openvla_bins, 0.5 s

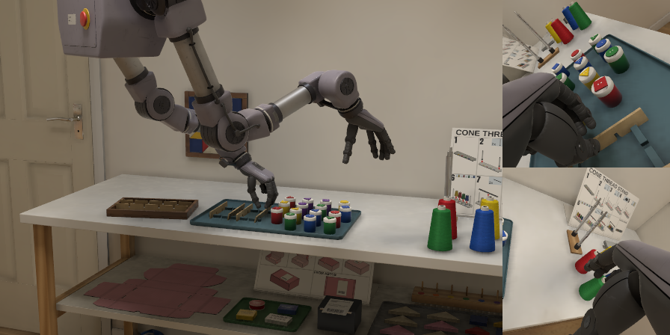R 294 -28 1866, 0 98 20, 82 -12 55, 96, tips 15 -12 123, 26 105 124, 5 106 125, -16 106 122, -40 102 103. L 37 116 2240, 9 98 17, -94 2 35, 13, tips 15 -33 124, 22 -61 125, 5 -60 125, -11 -40 66, -27 -38 60. Base. Camera 610, 0 -98 -20

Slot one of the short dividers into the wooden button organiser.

128 128 128 128 128 128 255 128 128 128 128 128 128 128 128 128 128 128 128 128 128 128 130 138 129 126 128 130 35 128 128 128 128 128 128 128 128 128 128 128 128 128 128 128 128 128 128
